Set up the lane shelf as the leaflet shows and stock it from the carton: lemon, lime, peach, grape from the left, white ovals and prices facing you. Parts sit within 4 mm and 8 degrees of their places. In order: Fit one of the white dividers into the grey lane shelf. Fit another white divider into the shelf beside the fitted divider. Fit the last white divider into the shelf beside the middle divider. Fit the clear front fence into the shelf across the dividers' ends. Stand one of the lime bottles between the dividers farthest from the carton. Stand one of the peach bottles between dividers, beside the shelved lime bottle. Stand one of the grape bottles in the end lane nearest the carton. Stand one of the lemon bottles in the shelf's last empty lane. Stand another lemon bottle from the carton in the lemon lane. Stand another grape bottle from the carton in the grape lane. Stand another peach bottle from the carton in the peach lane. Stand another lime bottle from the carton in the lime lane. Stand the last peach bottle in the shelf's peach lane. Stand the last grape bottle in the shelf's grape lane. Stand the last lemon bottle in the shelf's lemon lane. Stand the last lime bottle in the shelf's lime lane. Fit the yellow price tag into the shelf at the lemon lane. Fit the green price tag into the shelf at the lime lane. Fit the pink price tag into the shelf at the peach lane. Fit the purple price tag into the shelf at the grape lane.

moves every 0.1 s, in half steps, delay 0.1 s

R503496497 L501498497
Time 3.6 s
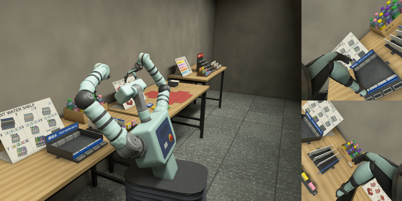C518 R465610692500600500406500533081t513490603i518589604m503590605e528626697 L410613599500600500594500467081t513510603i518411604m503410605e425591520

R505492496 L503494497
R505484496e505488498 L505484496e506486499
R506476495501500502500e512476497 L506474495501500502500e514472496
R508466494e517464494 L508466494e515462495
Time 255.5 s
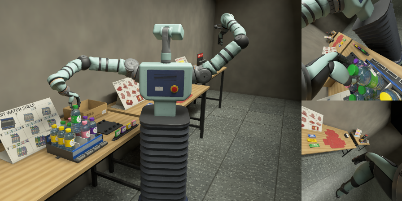C518 R633542726500600500506500600081t513490603i518589604m503590605e642533639 L391628587500600501442501419020t513479604i517445605m503448605e394566636

L501546502498514501500
L501528502498510501500
L501510502
L503500501498502501500
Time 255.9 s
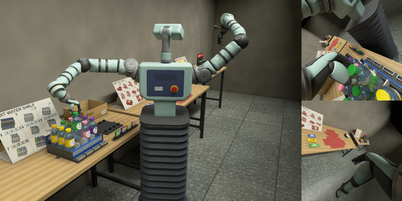C518 R633543726500600500506500600081t513490603i518589604m503590605e642533639 L390636587500600500436500423020t513479604i517445605m503448605e394569635

hold
hold
hold
hold
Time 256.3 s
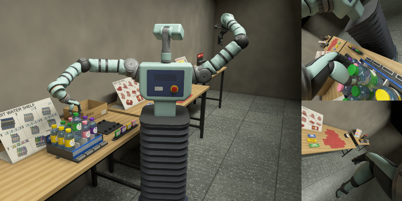C518 R633543726500600500506500600081t513490603i518589604m503590605e642533639 L390636587500600500435500424020t513479604i517445605m503448605e394569635

L502492504
L504492505
L504494505
hold
hold
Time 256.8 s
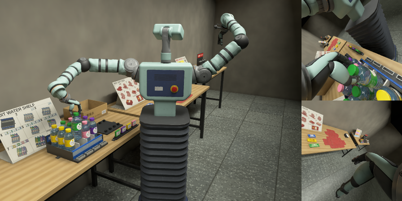C518 R633543726500600500506500600081t513490603i518589604m503590605e642533639 L391636587500600500435500424020t513479604i517445605m503448605e394569636

L502500508504492498500
L501506513506486495500
L501514511
L499526507
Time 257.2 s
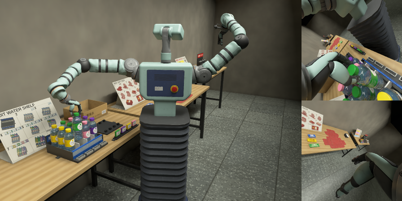C518 R633543726500600500506500600081t513490603i518589604m503590605e642533639 L391638589502600502440503420020t513479604i517445605m503448605e394570635

L497548503
L495564504
L499560503
L501544502
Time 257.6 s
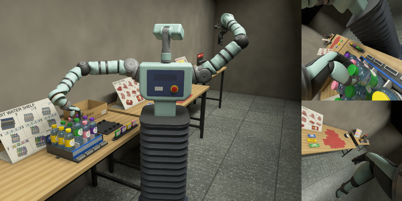C518 R633543726500600500506500600081t513490603i518589604m503590605e642533639 L390650590503600503440504420020t513479604i517445605m503448605e395577632

L503524501
L503510503
hold
hold
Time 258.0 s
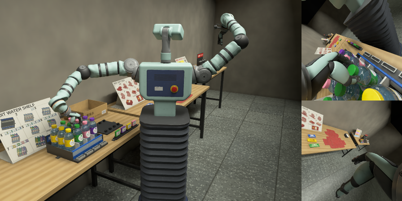C518 R633542726500600500506500600081t513490603i518589604m503590605e642533639 L390656590502600503440504420020t513479604i517445605m503448605e395580631

hold
hold
hold
Lt500497500i500502500
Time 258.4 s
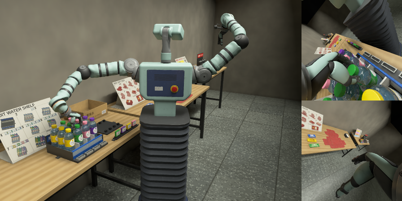C518 R633543726500600500506500600081t513490603i518589604m503590605e642533639 L390656590502600503440503420020t513479604i517445605m503448605e395580631

L501492502t500501500i500501500m500500501
Li500499500m500499500
L503492501t500501500i500499500m500498500
L503492501t500501500i500498500m500497500
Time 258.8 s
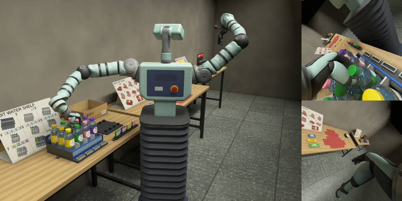C518 R633543726500600500506500600081t513490603i518589604m503590605e642533639 L390656590502600503440503420023t512481604i517444606m503447606e395580631

L501488502t500502500i500497500m500497500
L501472502t500509500i500490499m500489499
L503452501t501511500i500488499m501487499
L503428501499500503500t500508500i500492500m501488500
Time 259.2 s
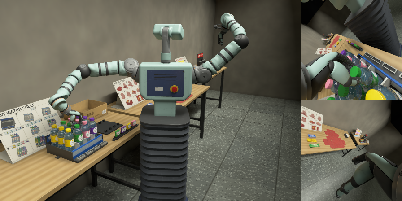C518 R633543726500600500506500600081t513490603i518589604m503590605e642533639 L390650590502600502440503420040t512488604i518435605m503437605e395576632

L501412502t500502500i500497500m500495500
L502416504496500502500t500498500
L502432504496500502500i500501500
L501462502498500501500
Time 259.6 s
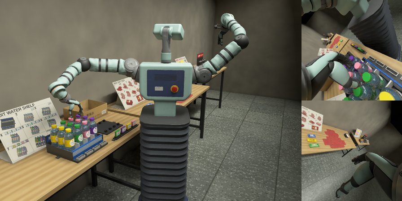C518 R634543726500600500506500600081t513490603i518589604m503590605e642533639 L390633590500600500440500420045t513490604i518432605m503432605e394566637

hold
L500496500
hold
L501500502500498500500
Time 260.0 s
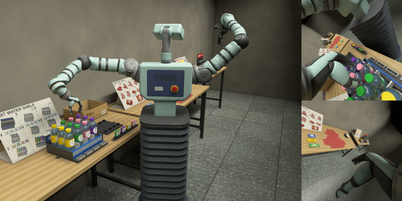C518 R633543726500600500506500600081t513490603i518589604m503590605e642533639 L390632590500600500440500420044t513489604i518432605m503432605e394566638

L503518501500494500500
L502538499500490500500
L501554497500488500500
L501560497500488500500
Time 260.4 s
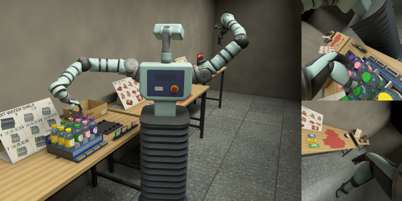C518 R634543726500600500506500600081t513490603i518589604m503590605e642533639 L390640589500600500446500416044t513489604i518432605m503432605e394570635

L500550500500488500500
L500532500500488500500
L501514502
hold
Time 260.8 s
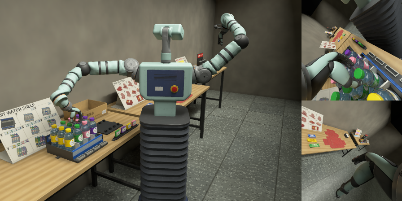C518 R633543726500600500506500600081t513490603i518589604m503590605e642533639 L390649589500600500452501412044t513489604i518432605m503432605e395575632

hold
hold
hold
hold
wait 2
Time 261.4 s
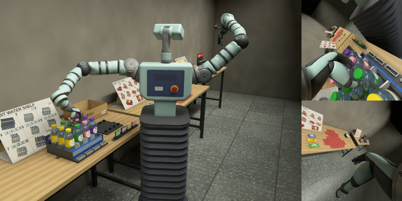C518 R633543726500600500506500600081t513490603i518589604m503590605e642533639 L390648589500600500452500412044t513489604i518432605m503432605e395575632

L500498500
hold
hold
L501522502t500497500i500503500m500503500
L501544502498500501500t500495500i500505500m500505500
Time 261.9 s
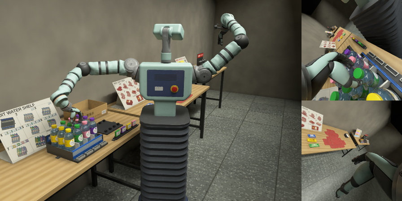C518 R634543726500600500506500600081t513490603i518589604m503590605e642533639 L390649589500600500452500412044t513489604i518433605m503432605e395576632

L501534502
L500514500t500496500i500505500m500505500
L500504500t500496500i500505500m500505500
Lt500496500i500505500m500505500
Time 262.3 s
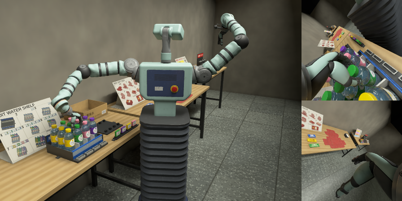C518 R633543726500600500506500600081t513490603i518589604m503590605e642533639 L390656589500600500452500412034t513484604i517438605m503438605e395579630

Lt500496500i500505500m500505500
Lt500496500i500505500m500505500
L501496502t500496500i500503500m500505500
Lt500495500i500499500m500505500
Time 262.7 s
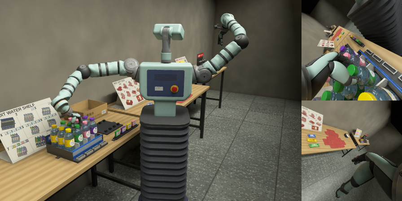C518 R634543726500600500506500600081t513490603i518589604m503590605e642533639 L390656589500600499452499412024t513480605i517443605m503444605e395579631

Lt499500500m500505500
Lt500497499i500504499m500501499
Lt500493498i500506499m501502499
hold
Lt500494499
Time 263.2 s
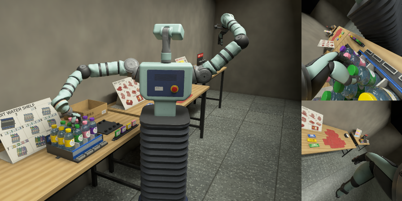C518 R633543726500600500506500600081t513490603i518589604m503590605e642533639 L390656589500600500452500412022t513479604i518444605m504445605e395579631

L501488502m500503499
L501482502
L502486499t500494499
L501492497
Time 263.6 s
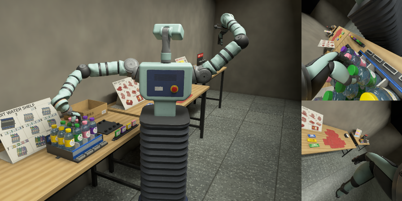C518 R633543726500600500506500600081t513490603i518589604m503590605e642533639 L390655589500600500452500412022t513479605i518444605m503446605e395578631

Lt501493499
L503498501
L503504501
L501506502
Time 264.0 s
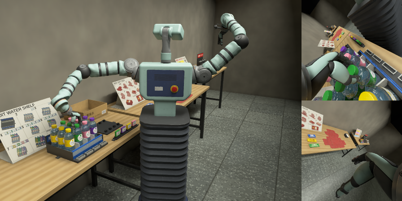C518 R633543726500600500506500600081t513490603i518589604m503590605e642533639 L390656589500600500452500412021t513479605i518444605m503446605e395579630

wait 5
L501500502t500497500i500502500m500501500
Lt500501500i500501500m500501500
Li500499500m500499500
Lt500501500i500498500m500498500
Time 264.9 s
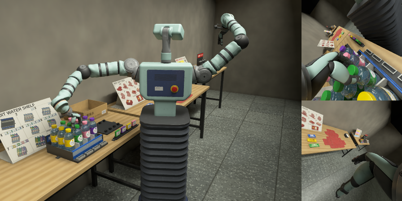C518 R634543726500600500506500600081t513490603i518589604m503590605e642533639 L390656589500600500452500412023t513480605i518444606m503446605e395579630

L500498500t500501500i500497500m500497500
Lt500503500i500496500m500496500
Lt500508500i500492500m500490500
Lt500509499i500491500m500489500
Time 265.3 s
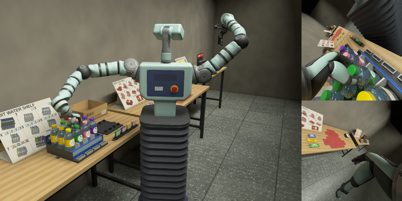C518 R633543726500600500506500600081t513490603i518589604m503590605e642533639 L390657588500600500452500412031t513484605i518440606m503441605e395579630

Lt500506500
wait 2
Lt500499500
L501496502
L501494502
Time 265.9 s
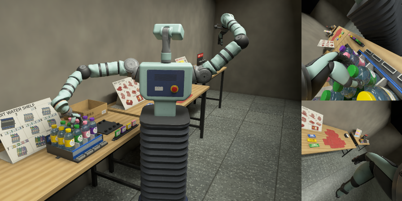C518 R633543726500600500506500600081t513490603i518589604m503590605e642533639 L390656589500600499452499412044t513489605i518433606m503432605e395579630

L501488502
L503478501
L503464501
L501448502
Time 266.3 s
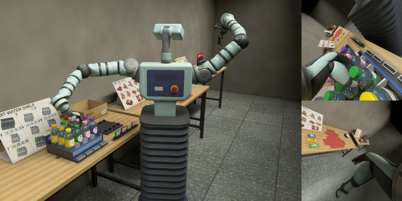C518 R633543726500600500506500600081t513490603i518589604m503590605e642533639 L390652589500600499452499412044t513489605i518433606m503432605e395577631

L501434502
L501422502
L501424502
L501440502
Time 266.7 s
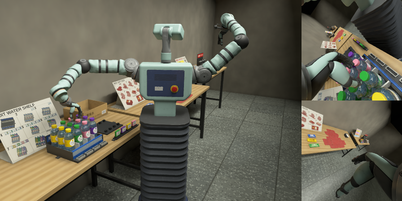C518 R633543726500600500506500600081t513490603i518589604m503590605e642533639 L390637589499600499452499412044t513489605i518433606m503432605e394569635

L503464501
L503484501
hold
hold
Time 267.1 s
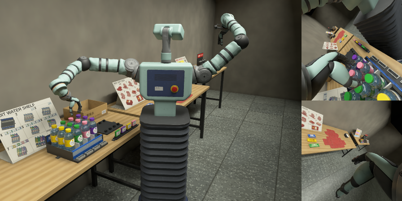C518 R633543726500600500506500600081t513490603i518589604m503590605e642533639 L390632589500600499452499412044t513489605i518433606m503432605e394567636

hold
B499498500
B495492501
L502496499501500502500 B489484503
B484475504
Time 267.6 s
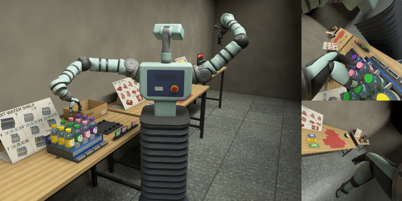C518 R634542726500600500506500600081t513490603i518589604m503590605e645533637 L391633588500600499452499412044t513489605i518433606m503432605e398567632

B479466505
B475459507
B471454508
B468450508
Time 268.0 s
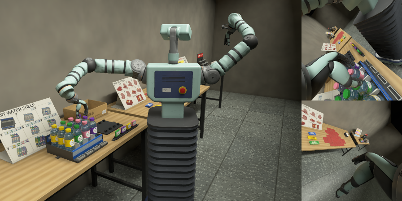C518 R649543716500600500504500600081t513490603i518589604m503590605e662533627 L408632573499600500454499411044t513489605i518433606m503432605e415567618

B466446508
B466445509
B465444509
L503496503 B465445508
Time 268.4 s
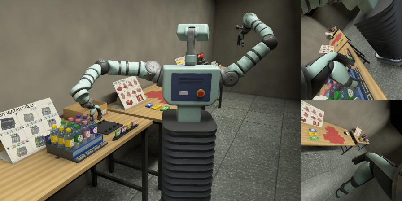C518 R670542702500600500502500600081t513490603i518589604m503590605e686533614 L433632554499600500457500410044t513489605i518433606m503432605e439567598

B468448508
B470452508
B473457507
B477464506
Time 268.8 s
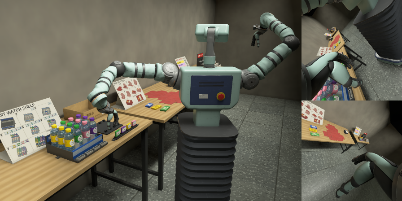C518 R689543691500600500499500600081t513490603i518589604m503590605e702533606 L455632538499600500459500409044t513489605i518433606m503432605e456567585

B482472505
B487480503
B493488501
hold
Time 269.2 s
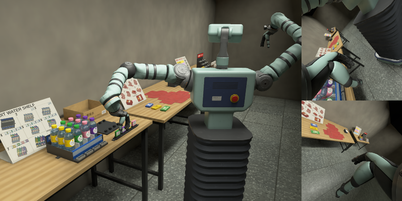C518 R702543684499600500498500600081t513490603i518589604m503590605e716532599 L470632527499600500460500408044t513489605i518433606m503432605e470567575

hold
hold
hold
hold
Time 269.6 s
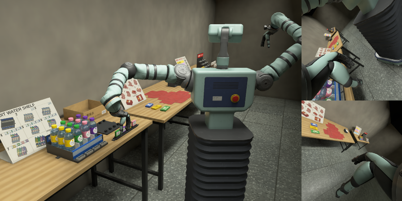C518 R700543685500600500498500600081t513490603i518589604m503590605e716533598 L469632528499600500460499408044t513489605i518433606m503432605e470567574

hold
hold
hold
hold
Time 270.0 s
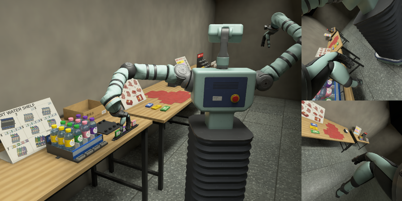C518 R701543684500600500498500600081t513490603i518589604m503590605e716533598 L470632527499600500460500408044t513489605i518433606m503432605e470567574

hold
L497494503498498501500
L489486505494492501500
L476476511490480502500
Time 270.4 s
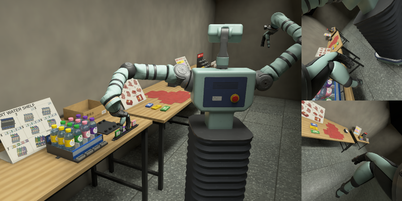C518 R701543685500600500498500600081t513490603i518589604m503590605e716533598 L469632528499600499461498408044t513489605i518433606m503432605e470566576

L461462520485468505500
L448448530480458505500
L436438543479448507500
L427430557480438509500e507446578
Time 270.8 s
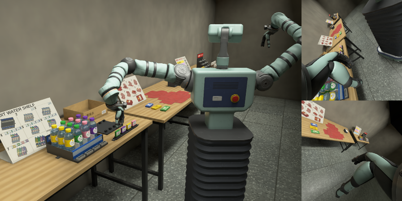C518 R701543684500600500498500600081t513490603i518589604m503590605e716533598 L459623532498599485488485402044t513489605i518433606m503432605e470556585

L425426576483430510500e511452596
L424428594487422510500e519460614
L426432613493416514500e530470627
L436444630500412515500e541486637
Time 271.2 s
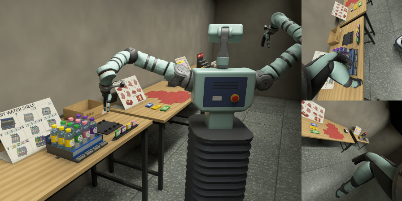C518 R701543685500600500498500600081t513490603i518589604m503590605e716533598 L442607550503596473543474414044t513489605i518433606m503432605e474547610

L447464643507410515500e551508644
L460486648514410516500e560534646
L472508651516420517500e573552640
L481524660515446518500e585568628
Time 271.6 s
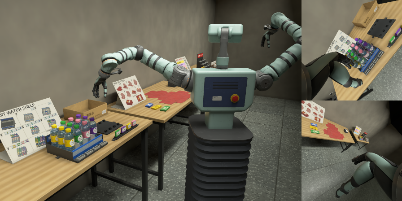C518 R701543685500600500498500600081t513490603i518589604m503590605e716533598 L431602582508598482591485460044t513489605i518433606m503432605e488554642

L491530678513482518500e598572613
L505538689509508516500e608576596
L525550684508518512500e614574576
L545562671508520507500e614572556
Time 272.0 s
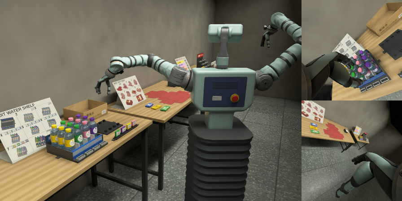C518 R701543685500600500498500600081t513490603i518589604m503590605e716533598 L430611623497599490596499471044t513489605i518433606m503432605e512571664

L559570649510518502500e611572540
L568576625508516498500e603572523
L573578603507516497500e597568511
L573572583506514495500e586554500
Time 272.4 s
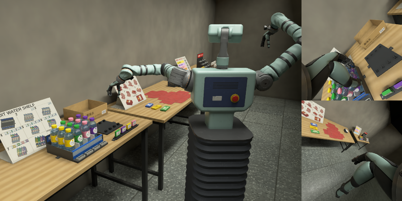C518 R701543685500600500498500600081t513490603i518589604m503590605e716533598 L441625651495600495592503461044t513489605i518433606m503432605e530584670

L566566562506510493500e573546495
L558554544504508494500e558536491
L546542529504506494500e547528492
L530528517503504497500
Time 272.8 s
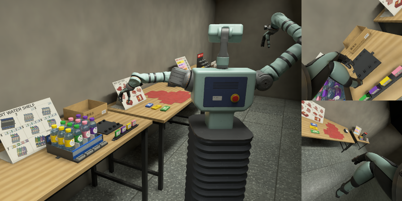C518 R701543685500600500498500600081t513490603i518589604m503590605e716533598 L458641667499600499589501453044t513489605i518433606m503432605e549596669

L515514509
hold
hold
hold
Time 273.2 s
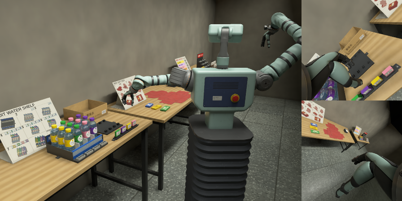C518 R701543685500600500498500600081t513490603i518589604m503590605e716533598 L461645669499600500588500452044t513489605i518433606m503432605e551597668

hold
L498498496
L498498495
hold
hold
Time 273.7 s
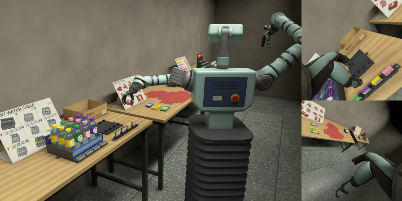C518 R701543685500600500498500600081t513490603i518589604m503590605e716533598 L461645669499600500588500452044t513489605i518433606m503432605e551597668

L498518496503500501500t500499500i500501500m500501500
L498540496504500505500t500495500i500505500m500505500
L499560498503500507500e507528490
L497578499504500509500t500495500i500506500m500505500e504520494
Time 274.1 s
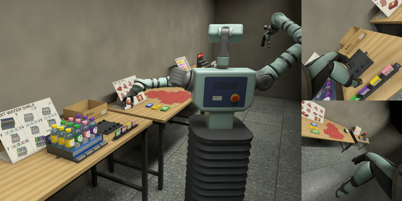C518 R701543685500600500498500600081t513490603i518589604m503590605e716533598 L461653669496600502588504452037t513486605i518436606m503436605e552602667

L498584496506500508500t500495500i500505500m500505500e498526492
L498584496506500508500t500495500m500504500e496526491
L498574496504500509500t500496499i500503499m500501500e495528489
L500564496504500509500t500498500i500501500m500502500e499530487
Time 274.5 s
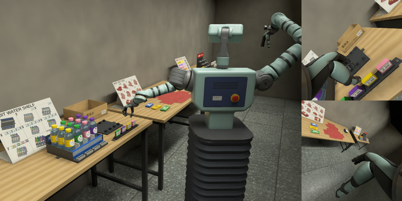C518 R701543685500600500498500600081t513490603i518589604m503590605e716533598 L460671669490599505587511453027t513480605i518441605m503440605e551608665

L501546497505500506500m500501500e498524492
L501528497505500506500e498512495
L499516498e499506498
hold
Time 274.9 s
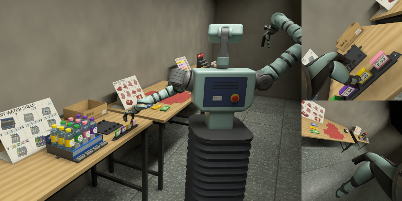C518 R701543685500600500498500600081t513490603i518589604m503590605e716533598 L460679669485599508587517453026t513480605i518442606m503441605e551611663

L499498498
hold
hold
hold
L500518500t500494500i500506500m500505500e495506498
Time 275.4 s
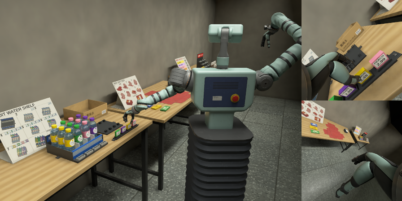C518 R701543685500600500498500600081t513490603i518589604m503590605e716533598 L460679669485599508587517453026t513480605i518442606m503441605e551611664

L498536501e494518492
L498530501501500502500t500494500i500506500m500505500e496518491
L499514498t500494500i500507500m500505500e499510494
L499504498t499495500i500506500m500505500
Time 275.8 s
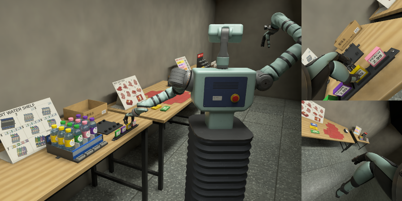C518 R701543685500600500498500600081t513490603i518589604m503590605e716533598 L460685669485598508587517453015t513474605i518448606m503446605e550614662

Lt499494500i500507500m500505500
Lt500499499i500502499m500505500
Lt500495498i500504498m500501499
Lt501490497i499506498m500501499
